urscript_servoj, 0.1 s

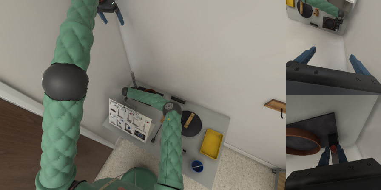R joints 84 -1 -114 68 -126 64 -83, 927 196 91, 56 -10 -82, 18 98 1, 24. L joints 142 -16 147 55 40 89 153, 950 214 812, 15 -12 -98, 19 98 -9, 110. Torso joints 782. Base. Camera 293 -180 1222, 46 22 -86, 25 -96 -11
servoj([1.4607, -0.0206, -1.9924, 1.1823, -2.1986, 1.1175, -1.4428]) # right
rq_move(199) # right
servoj([2.4746, -0.2734, 2.5607, 0.9681, 0.7068, 1.5517, 2.6761]) # left
rq_move(0) # left
set_torso([0.782])
set_base([0.000, 0.000, 0.0000])

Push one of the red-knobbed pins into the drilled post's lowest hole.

servoj([1.4608, -0.0211, -1.9922, 1.1810, -2.1972, 1.1179, -1.4447]) # right
rq_move(166) # right
set_base([0.000, 0.000, -0.0005])
